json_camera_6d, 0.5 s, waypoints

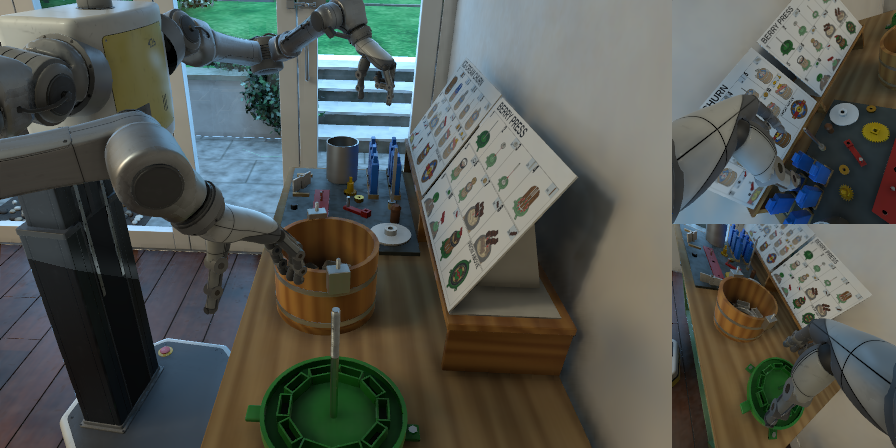R -119 83 670, -2 87 50, 79 -30 54, 104, tips 9 -10 133, 25 112 135, 6 113 135, -11 113 131. L 104 -340 1306, -3 87 50, -83 -30 47, 48, tips 11 -5 134, 16 -93 136, 6 -47 81, -11 -43 72. Base. Camera 1463, 2 -87 -50
{"right": {"position": [-0.119, 0.083, 0.670], "rotation": [-0.619, -0.401, 0.676, 0.786, -0.296, 0.543], "gripper": 0.104, "thumb": [0.009, -0.010, 0.133], "index": [0.025, 0.112, 0.135], "middle": [0.006, 0.113, 0.135], "ring": [-0.011, 0.113, 0.131]}, "left": {"position": [0.104, -0.340, 1.306], "rotation": [-0.556, 0.400, -0.728, -0.830, -0.296, 0.472], "gripper": 0.048, "thumb": [0.011, -0.005, 0.134], "index": [0.016, -0.093, 0.136], "middle": [0.006, -0.047, 0.081], "ring": [-0.011, -0.043, 0.072]}, "base": [0.000, 0.000, 0.000]}

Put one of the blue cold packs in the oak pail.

{"right": {"position": [-0.119, 0.084, 0.670], "rotation": [-0.618, -0.401, 0.676, 0.786, -0.296, 0.543], "gripper": 0.104, "thumb": [0.009, -0.010, 0.133], "index": [0.025, 0.112, 0.135], "middle": [0.007, 0.113, 0.135], "ring": [-0.011, 0.113, 0.131]}, "left": {"position": [0.112, -0.285, 1.347], "rotation": [-0.939, 0.155, -0.308, -0.344, -0.475, 0.810], "gripper": 0.026, "thumb": [0.014, -0.019, 0.134], "index": [0.016, -0.079, 0.135], "middle": [0.006, -0.047, 0.081], "ring": [-0.011, -0.043, 0.072]}, "base": [0.000, 0.000, 0.000]}
